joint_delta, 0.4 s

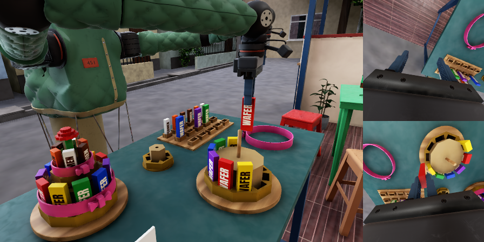R joints 102 24 -100 87 -79 85 53, 850 -7 225, 0 0 -100, 15 -99 0, 15. L joints 97 73 -87 103 -86 99 -143, 716 539 268, 0 0 -100, 12 -99 0, 74. Torso joints 629. Base. Camera 1057 -617 391, -56 76 -34, 81 58 -4

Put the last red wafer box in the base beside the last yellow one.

R476506482488478472587495 B500500500
